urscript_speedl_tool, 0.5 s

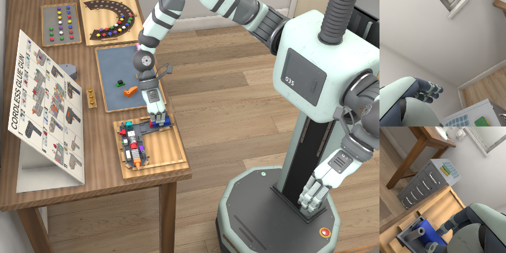R -52 1060 1010, 3 100 -2, 35 -3 -94, 6, tips 15 26 104, 14 51 105, 5 38 53, -8 36 47. L 313 791 562, 0 100 0, 80 0 60, 81, tips 13 10 103, 18 -89 104, 3 -89 105, -11 -90 102. Base. Camera 1096, 3 73 68, 100 -4 0

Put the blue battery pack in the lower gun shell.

speedl(in_tool([0.000, 0.000, 0.000, 0.00, 0.00, 0.00]), a=5) # right
rq_move(209) # right
set_thumb([0.000, -0.031, 0.007]) # right
set_index([-0.002, 0.031, 0.006]) # right
set_middle([0.000, 0.000, 0.000]) # right
set_ring([0.000, 0.000, 0.000]) # right
speedl(in_tool([0.000, 0.000, 0.000, 0.00, 0.00, 0.00]), a=5) # left
rq_move(0) # left
set_thumb([0.000, 0.000, 0.000]) # left
set_index([0.000, 0.000, 0.000]) # left
set_middle([0.000, 0.000, 0.000]) # left
set_ring([0.000, 0.000, 0.000]) # left
set_base([0.000, 0.000, 0.000])
